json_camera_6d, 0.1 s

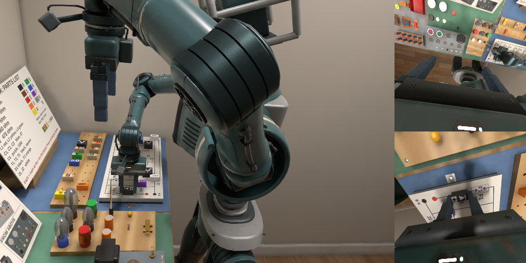R -240 199 1049, -13 88 45, -98 -5 -17, 35. L -167 -57 554, -13 88 45, -13 -47 87, 110. Base. Camera 724, 13 -88 -45
{"right": {"position": [-0.240, 0.199, 1.049], "rotation": [0.129, 0.466, -0.875, -0.983, -0.054, -0.174], "gripper": 0.035}, "left": {"position": [-0.167, -0.057, 0.554], "rotation": [-0.984, -0.053, -0.171, -0.127, -0.468, 0.874], "gripper": 0.110}, "base": [0.000, 0.000, 0.000]}

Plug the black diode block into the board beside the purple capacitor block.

{"right": {"position": [-0.240, 0.197, 1.048], "rotation": [0.129, 0.466, -0.875, -0.983, -0.053, -0.173], "gripper": 0.000}, "left": {"position": [-0.166, -0.057, 0.554], "rotation": [-0.984, -0.055, -0.171, -0.126, -0.468, 0.875], "gripper": 0.110}, "base": [0.000, 0.000, 0.000]}
